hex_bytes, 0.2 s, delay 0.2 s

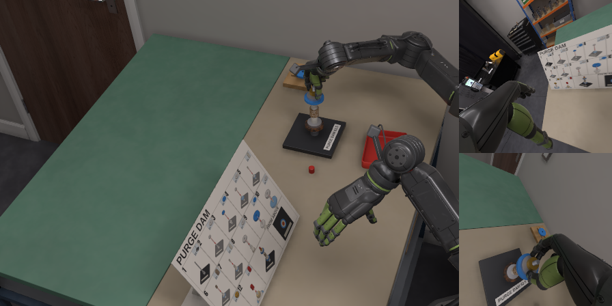R 124 1268 1511, 0 100 0, -26 0 97, 29, tips 15 25 124, 24 70 125, 6 69 125, -10 40 66, -21 39 59. L 131 1095 860, 0 100 0, 98 0 21, 96, tips 15 12 123, 21 -106 124, 4 -106 125, -13 -107 122, -28 -104 102. Base. Camera 1459, -7 70 71, 99 10 0

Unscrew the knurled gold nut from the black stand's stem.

8047FD80580380B9ADAF2800800800800800800800800800800800800800800800800800800800800800000800800800800800800800800800800800800800800800800800800
